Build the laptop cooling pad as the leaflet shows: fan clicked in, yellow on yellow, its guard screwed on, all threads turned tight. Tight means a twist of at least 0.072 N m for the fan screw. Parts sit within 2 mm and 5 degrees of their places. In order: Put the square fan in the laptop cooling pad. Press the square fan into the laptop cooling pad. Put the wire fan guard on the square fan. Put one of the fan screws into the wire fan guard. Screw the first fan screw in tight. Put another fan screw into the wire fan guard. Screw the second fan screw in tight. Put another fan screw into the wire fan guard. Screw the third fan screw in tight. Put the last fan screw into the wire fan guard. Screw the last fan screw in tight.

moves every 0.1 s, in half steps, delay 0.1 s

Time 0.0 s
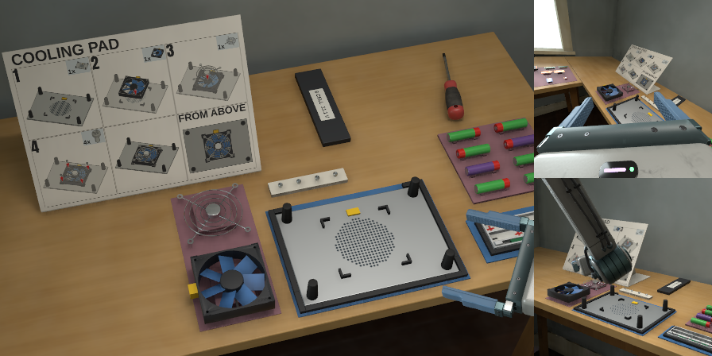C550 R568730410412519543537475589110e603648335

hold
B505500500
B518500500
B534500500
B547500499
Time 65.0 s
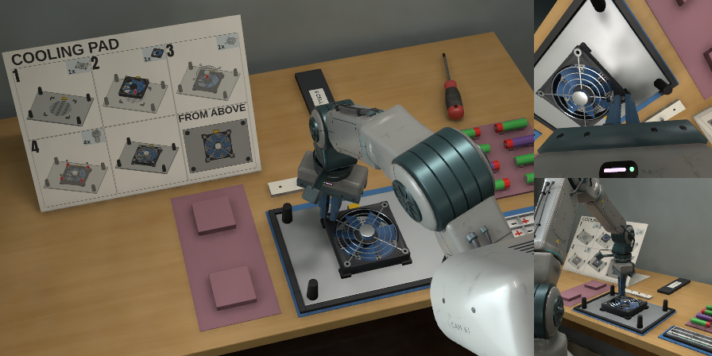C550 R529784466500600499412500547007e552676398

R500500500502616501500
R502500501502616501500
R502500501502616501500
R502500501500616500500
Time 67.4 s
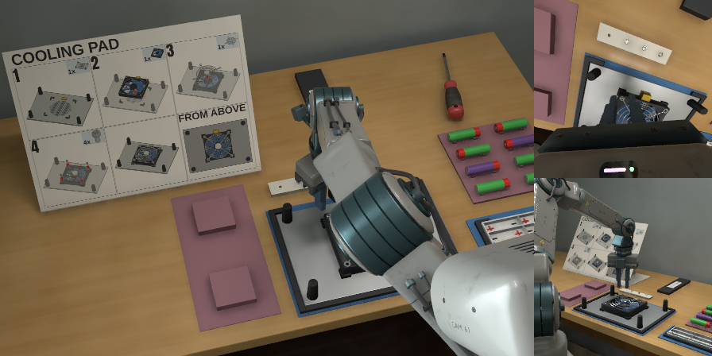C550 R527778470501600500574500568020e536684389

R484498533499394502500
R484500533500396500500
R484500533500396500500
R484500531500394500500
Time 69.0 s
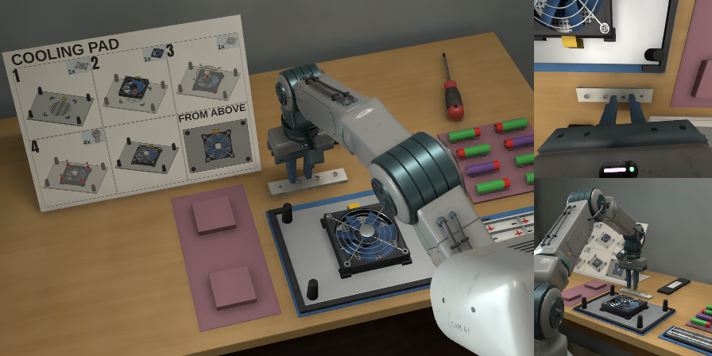C550 R517788491500600500407500464020e551697416

R500510500500500500500
hold
hold
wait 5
R498498499
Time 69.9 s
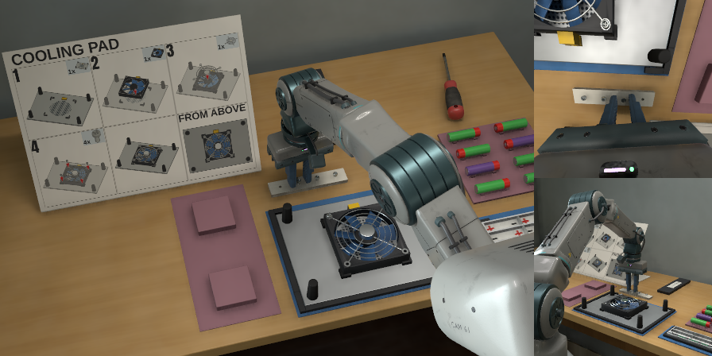C550 R517790491500600500407500464020e550698417

hold
hold
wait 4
R500500500500500500480
hold
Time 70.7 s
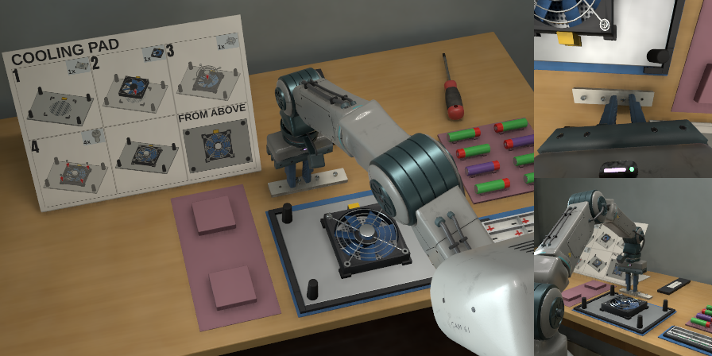C550 R516789491500600500407500464020e550698417

hold
hold
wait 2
R500480500500498500500
R502460497500492500500
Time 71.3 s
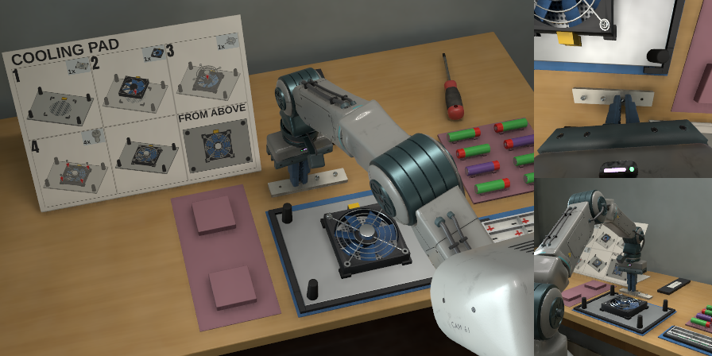C550 R516789491500600500407500464007e550698417

R511440489500462500500
R524438478500428500500
R537450465498404499500
R547470456498396499500
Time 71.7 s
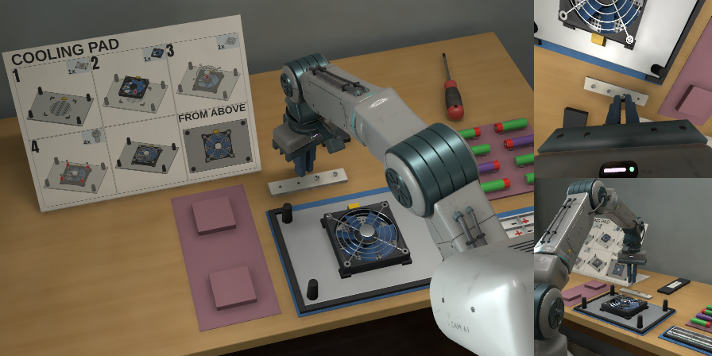C550 R520778488500600501425500434007e554690414

R552488449498392499500
R554496446498390499500
R554498446498390499500e554450476
R554500446498390499500e552454475
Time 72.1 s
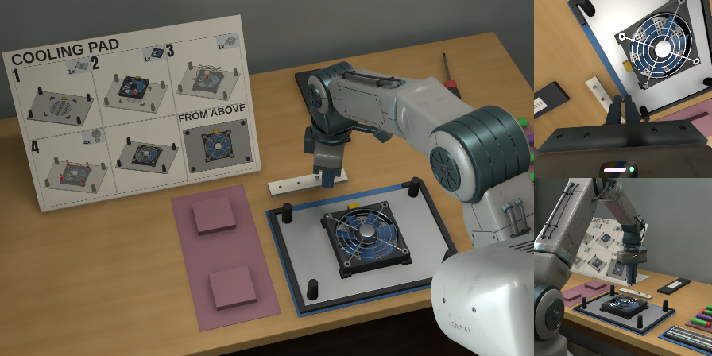C550 R530775478500600500493500400007e566677409

R553500445498390499500
R554500446498390499500
R554498446497390500500
R554498446499390502500
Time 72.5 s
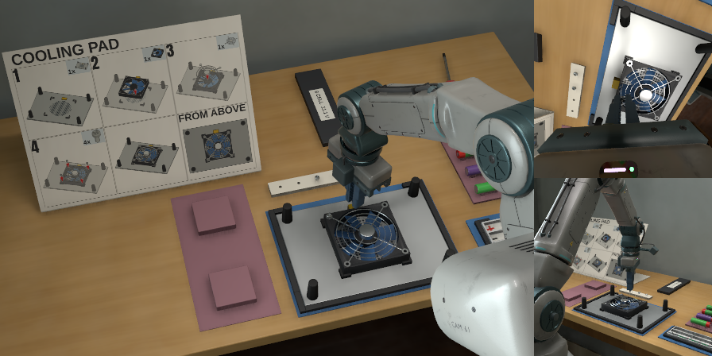C550 R542775467500600500566500425007e577669404

R553498448500390500500
R554500446500390500500
R554502446498392499500
R553506448498400499500e540478471
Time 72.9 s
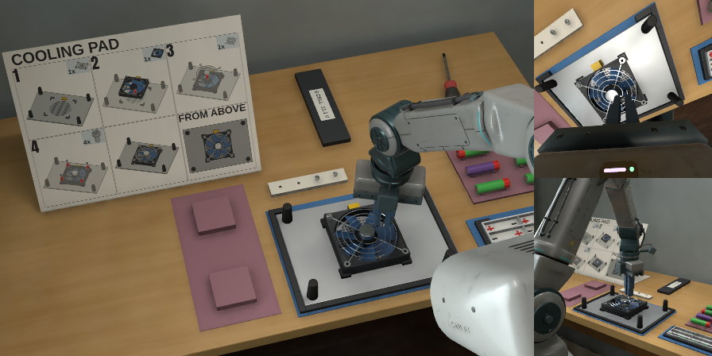C550 R553775455500600500600500494007e590662399

R541516456500430500500
R529524469500462500500
R517520485
hold
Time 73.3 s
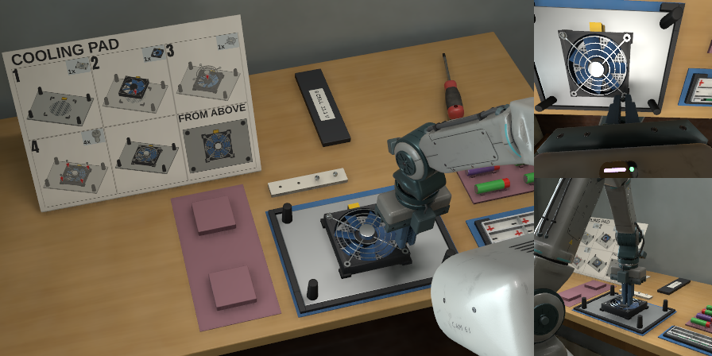C550 R561779448500600500593500536007e596659395

hold
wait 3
R500500500500498500500
hold
hold
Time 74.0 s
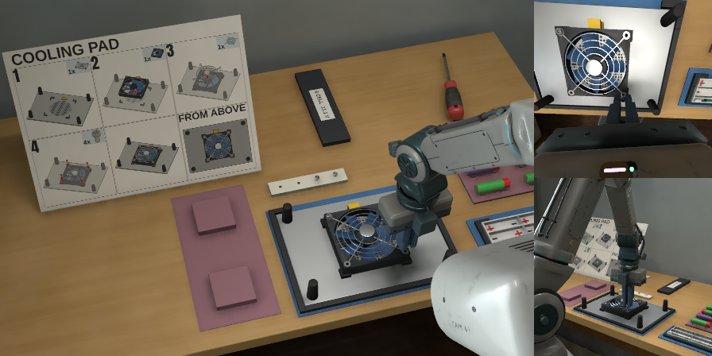C550 R561779447500600500593500537007e596659395

R500506500e511506509
R500510503e515508514
R502510501e512508514
R500506500e508504509
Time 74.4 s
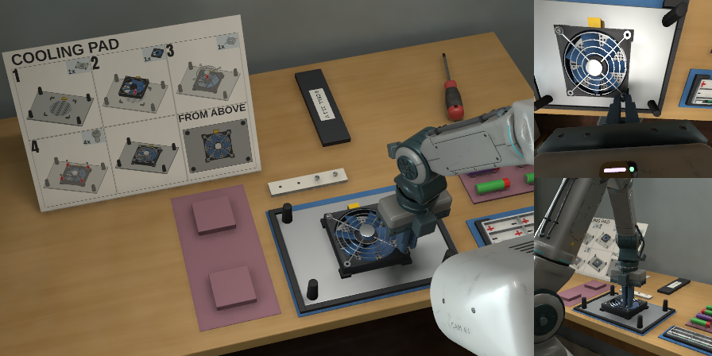C550 R561780448500600500593500537007e598660396

R500504500
R502504501
R500504500
R500504497
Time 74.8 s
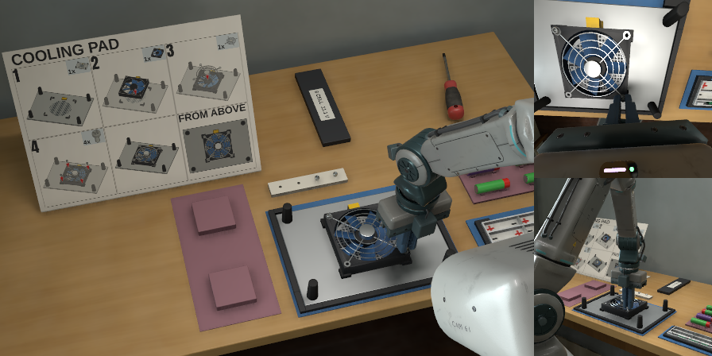C550 R561781448500600500593500537007e599661398

R501504498
R500506500
hold
hold
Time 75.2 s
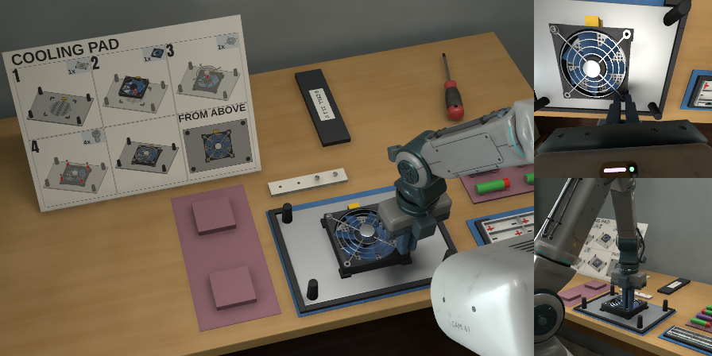C550 R561782448500600500593500537007e599661398

hold
R500504500
R500508500
hold
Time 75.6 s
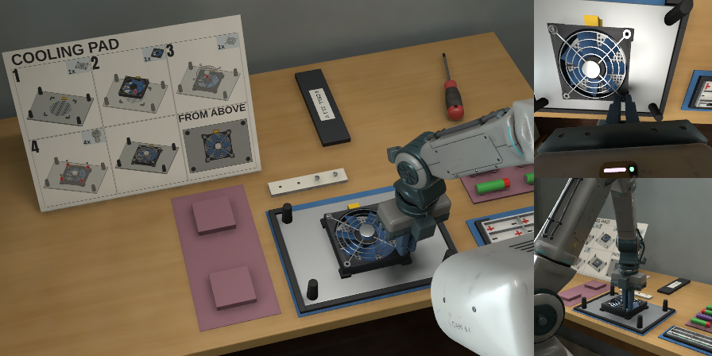C550 R561783448500600500593500537007e599662399

hold
R501506498499546502500
R501504498499594502500
R501504498500616500500
R501504498498616499500
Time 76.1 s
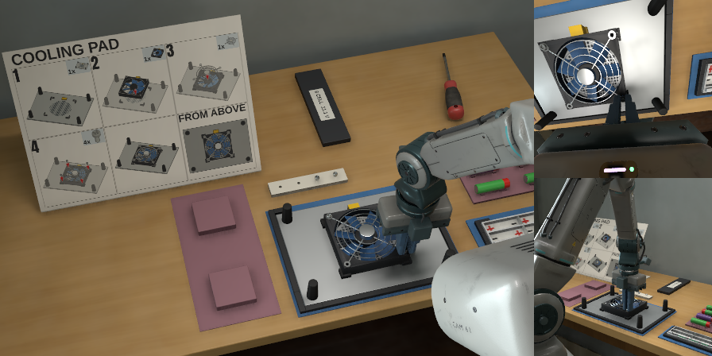C550 R561783448499600500600501507007e597661398

R501504498498618499500
R500504500500618500500
R500502500500618500500
R500502500500618500500
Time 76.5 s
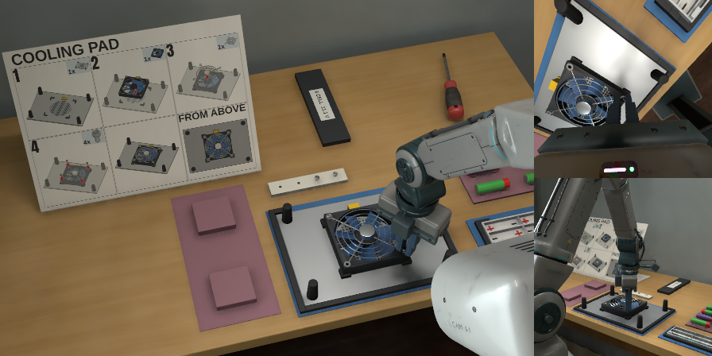C550 R561783448500600500573500431007e590660396

R500502500500618500500
R500502500500618500500e464500487
R500502500500618500500
R500502500500618500500
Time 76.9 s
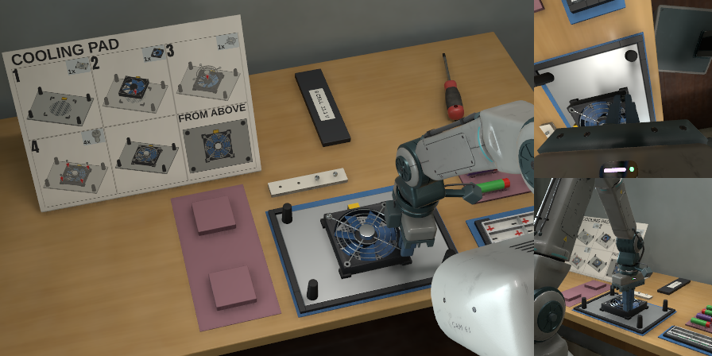C550 R561783448500600500498500400007e584660393

R500502500500618500500
R500502500500616500500
R500502500500616500500
R500502500500616500500
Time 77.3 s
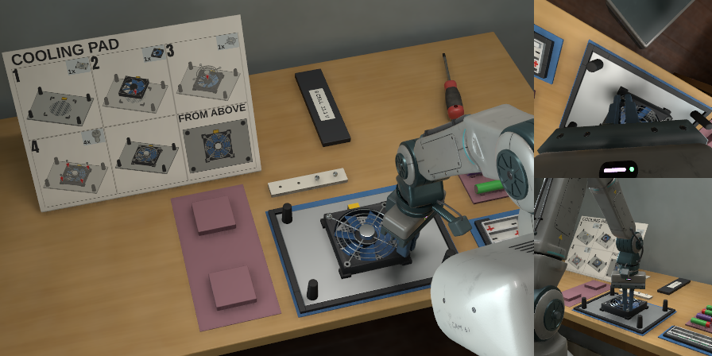C550 R561783447500600500424500435007e578660391

R500502500500616500500
R500502500501616498500
R500502500501616498500
R502504501500616500500e461508488
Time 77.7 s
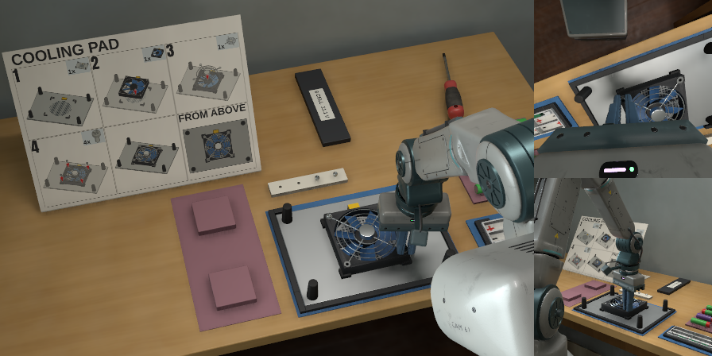C550 R561783447500600499401500512007e572660389

R502502501502616501500
R502502501501616498500
R502502501501616498500
R502504501500618500500
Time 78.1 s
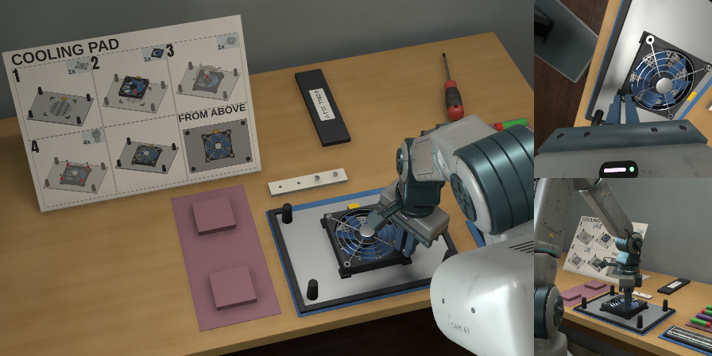C550 R561783447500600500442500581007e565662386

R502504501500618500500
R501504498501616498500
R501504498501616498500
R501504498500616500500
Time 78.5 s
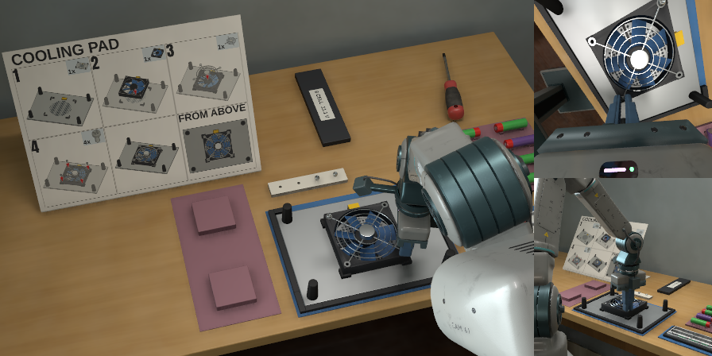C550 R561784448500600500522500598007e557665384

R501502498500616500500e449526488
R501502498500616500500
R501502498501612498500
R501502498501602498500
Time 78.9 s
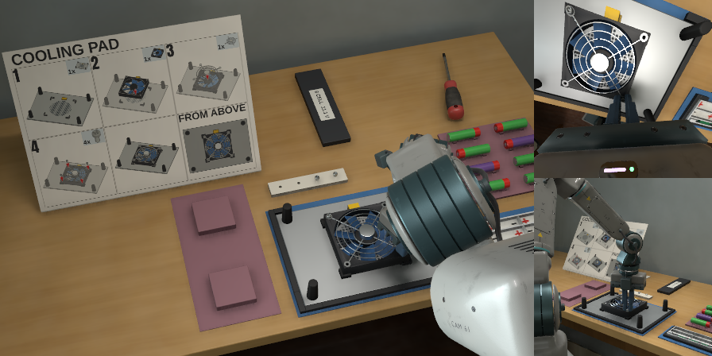C550 R561784448499600500587501550007e548669381

R501502498500566500500
R501502498500526500500
hold
hold
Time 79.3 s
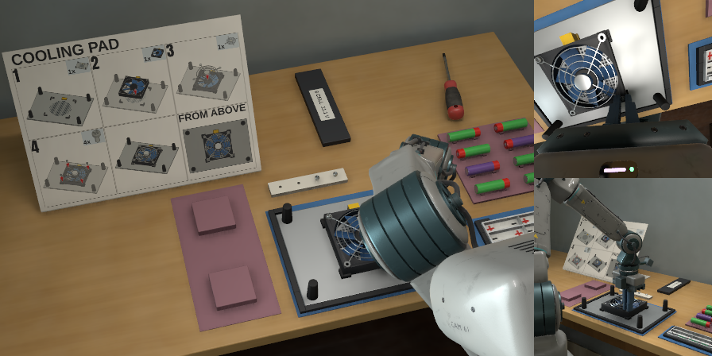C550 R561784448500600500600500503007e542673379

R501502498500500500510
R501502498500500500508
hold
hold
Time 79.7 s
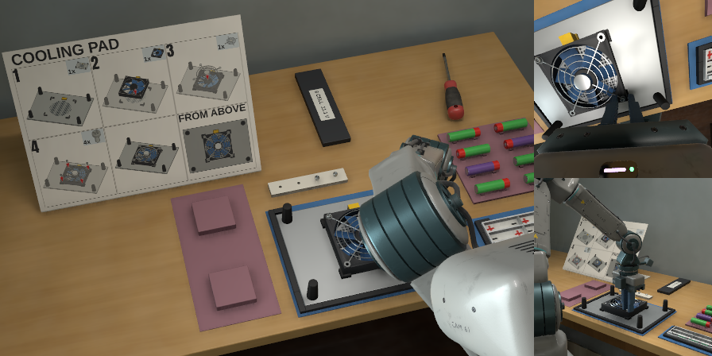C550 R561784447500600500600500502017e542673379

R500500500498474499500
R500500500498430499500
R500500500500396500500
R502500501499386502500
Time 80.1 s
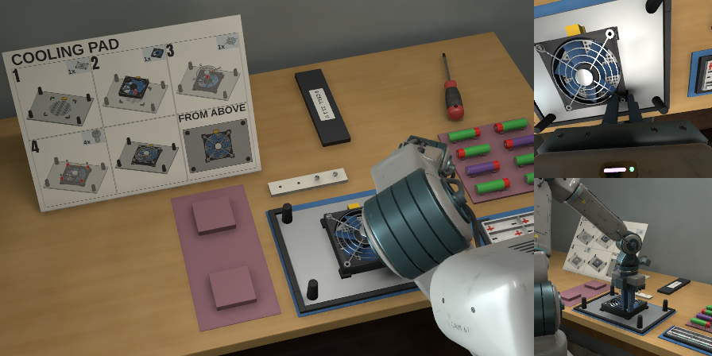C550 R561784447500600500597500524015e544671380

R500500500500384500500
R499500502500384500500
R500498500498384499500e537484511
R502498501498384499500
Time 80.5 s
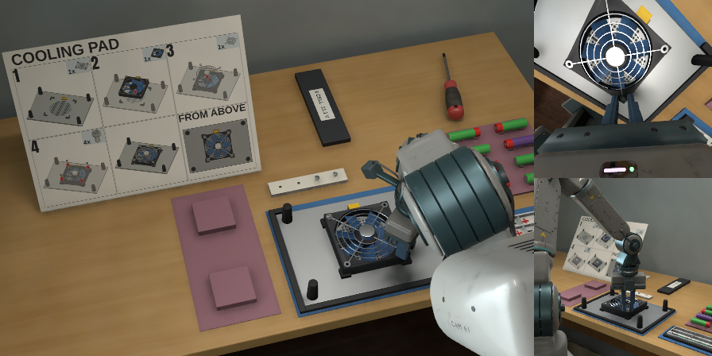C550 R561784447500600500548500588015e554666383

R500500500500384500500
R501500498499384502500
R500500500498384499500
R500500500498384499500
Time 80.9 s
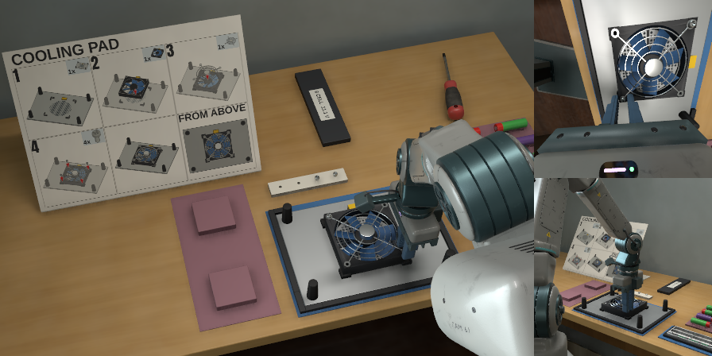C550 R561784447500600500467500595015e563663386

R500500500500384500500
R500498500499384502500
R500498500500384500500e528494509
R500500500498384499500
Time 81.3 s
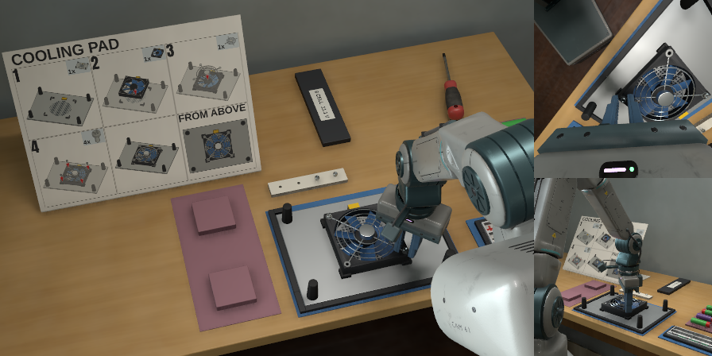C550 R561784447500600500408500539015e570661388

R501502498498384499500
R502500501500384500500
R500498500500386500500
R498498499500384500500
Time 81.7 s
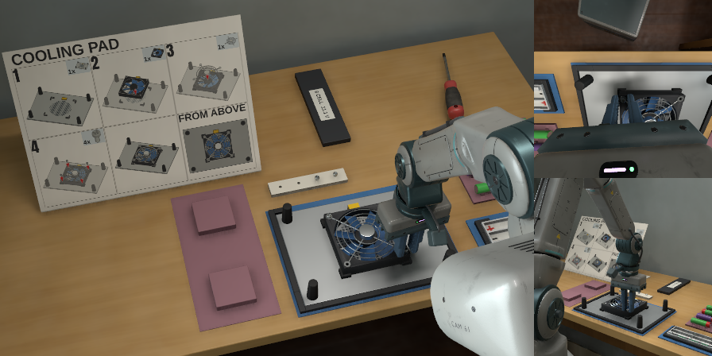C550 R561784448500600500409500458015e576660390

R500500500498384499500
R503502500498384499500
R500500500500384500500e523500510
R500500500499384502500
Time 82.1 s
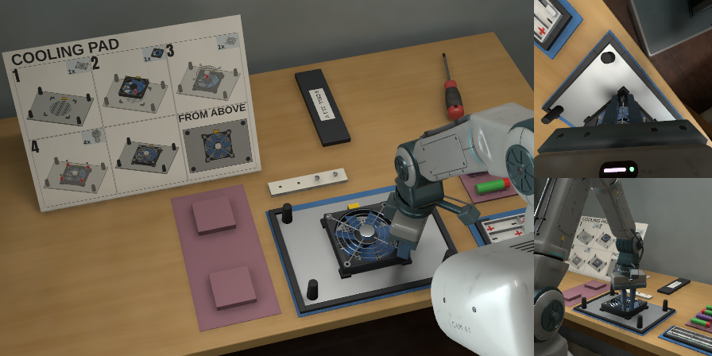C550 R561784448500600500469500405015e582660393

R498500499500384500500
R500500500500384500500
R500500500500384500500
R502500501500384500500
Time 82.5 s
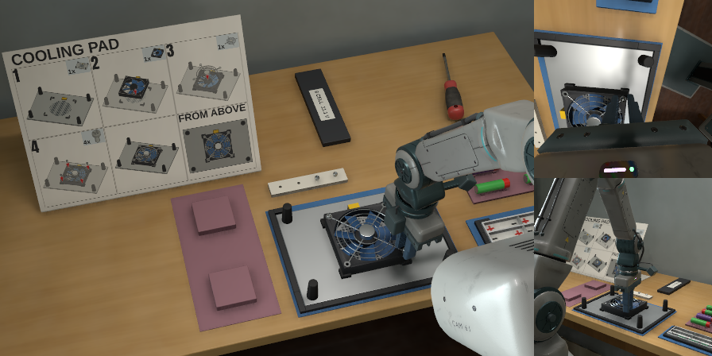C550 R561784447500600500550500413015e588660395

R500500500500384500500
R500498500500386500500e527504508
R500500500500386500500
R500500500500388500500
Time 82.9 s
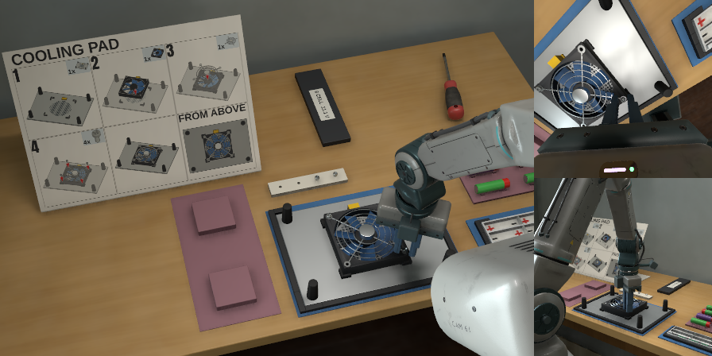C550 R561784448500600500598500478015e594661397

R501500498500414500500
R501500498500458500500
R498500499500488500500
hold
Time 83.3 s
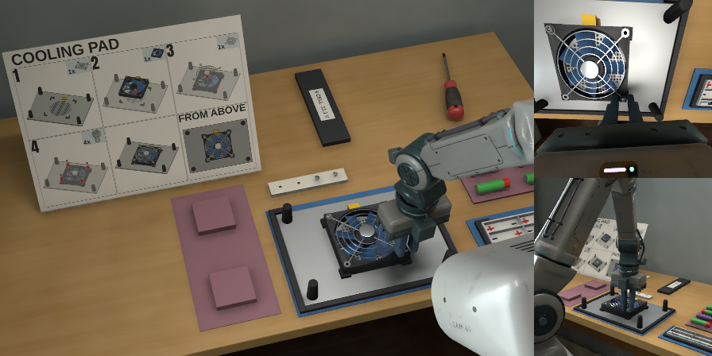C550 R561784447500600500593500536015e599662399

R500500500499500502485
hold
R500500500500502500500
hold
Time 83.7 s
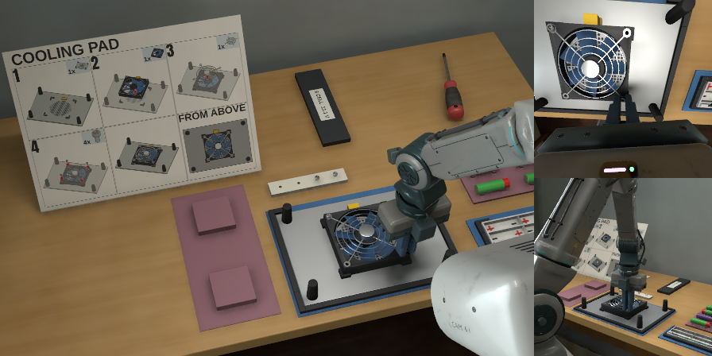C550 R561784447500600500593501537008e599662399

hold
hold
R500500500500546500500
R500500500500592500500
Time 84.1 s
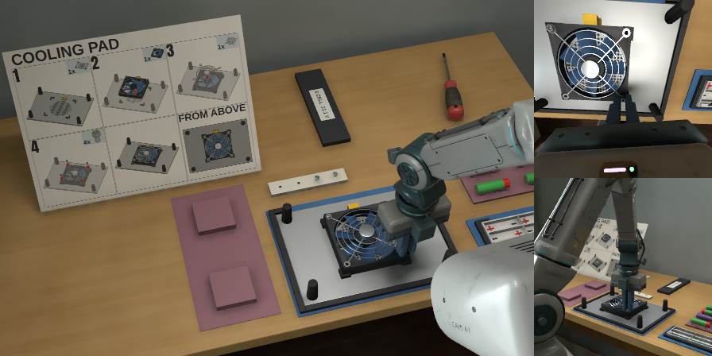C550 R561784447500600500593500537008e599662399

R500500500500614500500
R500500500500616500500
R502500501500616500500
R502500501500616500500
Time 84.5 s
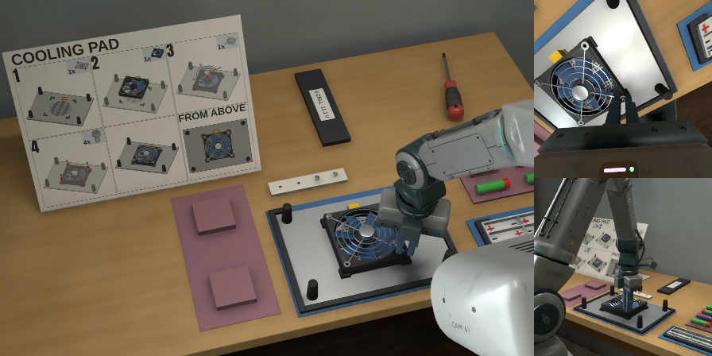C550 R561784447500600500594500466008e594661397

R502500501500616500500e463496486
R502500501500616500500
R502500501501616498500
R503500500498616499500
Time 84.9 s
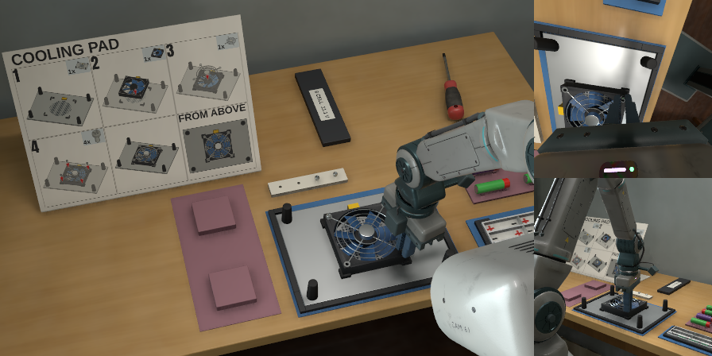C550 R561784448499600500538500407008e587660394

R503500500500616500500
R501500498500616500500
R501500498500616500500
R501500498498616499500
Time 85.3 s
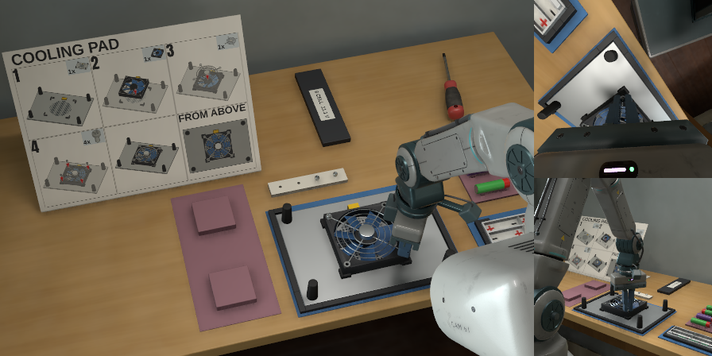C550 R561784448499600500457500410008e581660392

R501500498498616499500
R501500498500616500500
R501500498500616500500
R501500498500616500500
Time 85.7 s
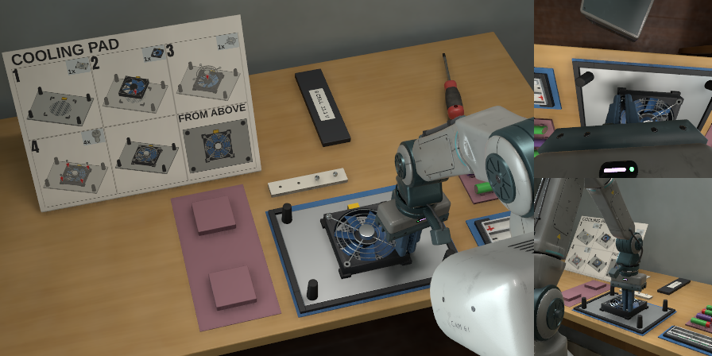C550 R561784448500600500404500471008e575660390

R501500498500616500500e463506486
R501500498500616500500
R501500498500616500500
R501500498500616500500
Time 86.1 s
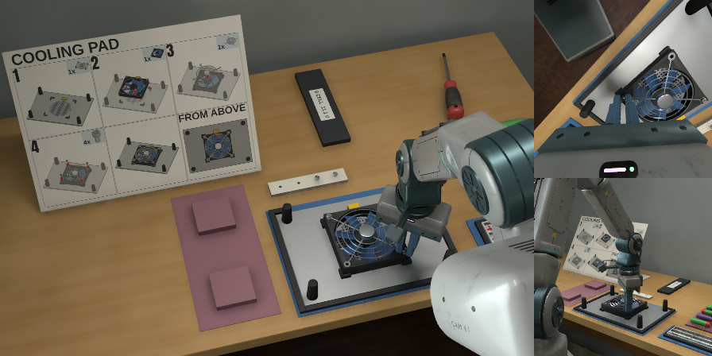C550 R561784448500600500414500552008e568661388

R501500498500616500500
R500500500500616500500
R500500500500616500500
R500500500501616498500
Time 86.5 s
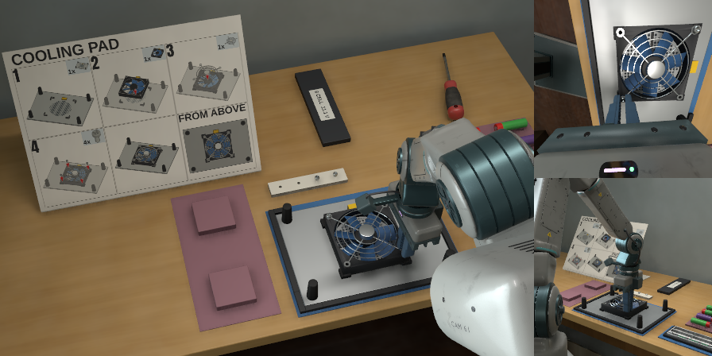C550 R561784448500600500481500598008e561663385

R500500500501616498500e452520483
R500500500503616500500
R500500500502616501500
R500500500502614501500
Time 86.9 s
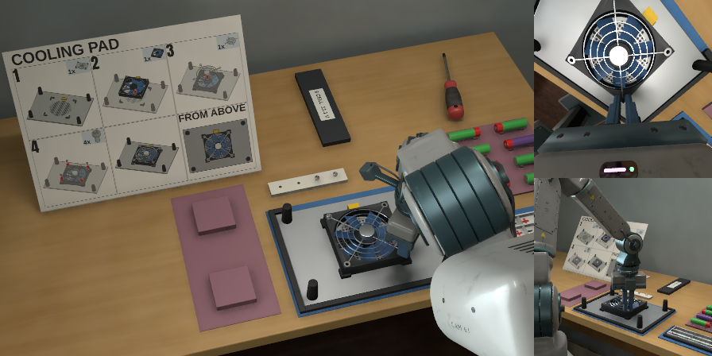C550 R561784447500600500560500580008e552667382

R500500500500612500500
R500500500501602498500
R500500500501566498500
hold
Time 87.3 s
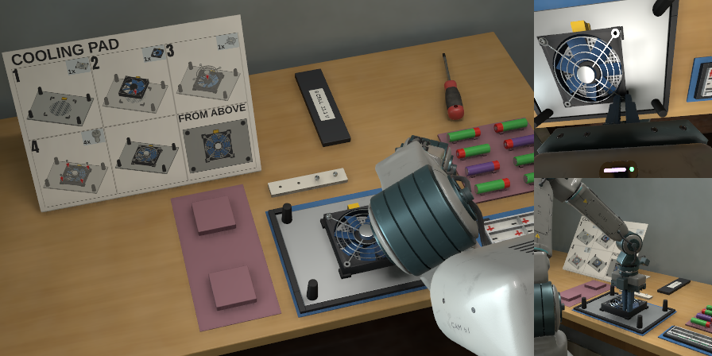C550 R561784447500600500599500514008e544672380

R500500500500504500500
hold
R500500500500500500510
R500500500500500500507
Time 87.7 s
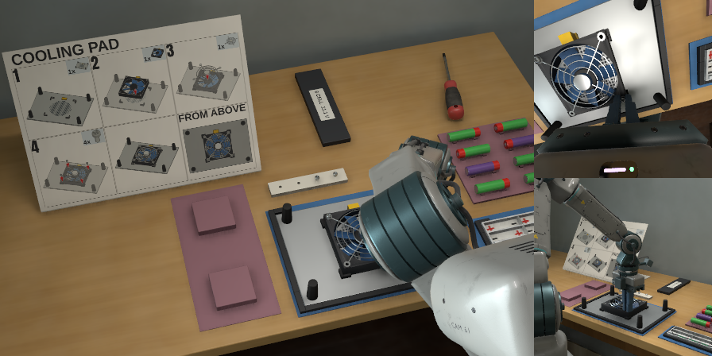C550 R561784447500600500600500503008e542673379

hold
hold
R502500501500492500500
R502500501500454500500e514490505
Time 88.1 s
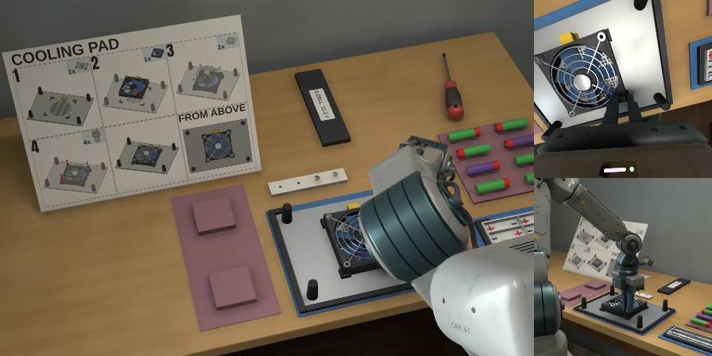C550 R561784447500600500600500503015e542673379

R500498500498410499500
R500498500498388499500
R502500501500384500500
R502500501499384502500
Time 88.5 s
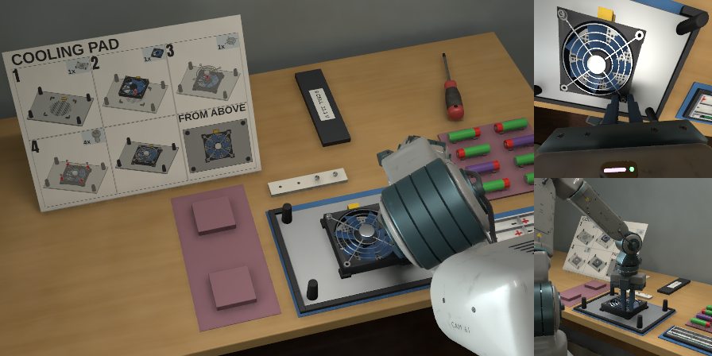C550 R561784448500600500579500561015e548669381

R501500498497384500500
R500498500498384499500
R500500500500384500500
R500500500500384500500
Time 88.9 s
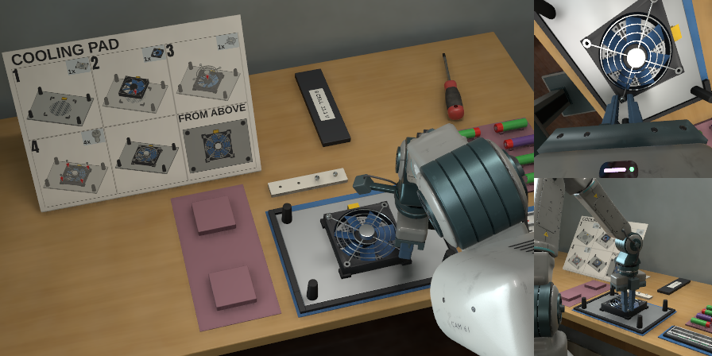C550 R561784448500600500508500600015e557665384

R500500500500384500500e533490510
R500498500499384502500
R500498500497384500500
R502500501498384499500
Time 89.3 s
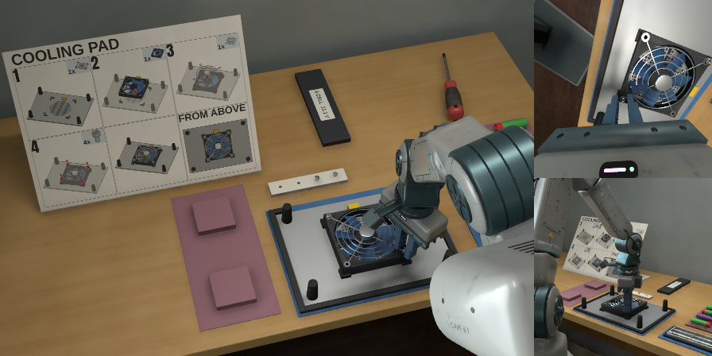C550 R561784448500600500432500573015e565662387

R500500500500384500500
R500500497500386500500
R501500498500386500500
R500500500500384500500
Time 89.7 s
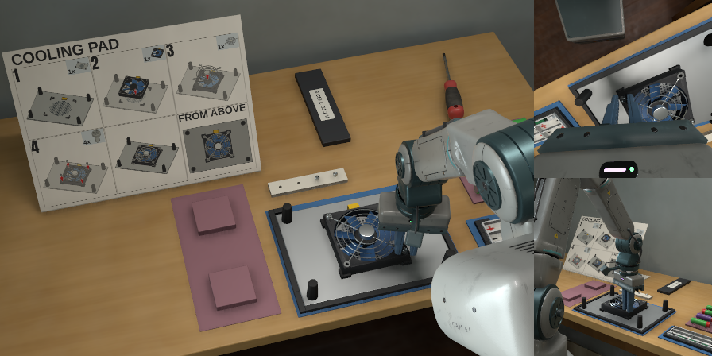C550 R561784447500600500400500499015e572661389

R500500500498384499500
R500500500498384499500e523498510
R500500500500384500500
R500498500500384500500
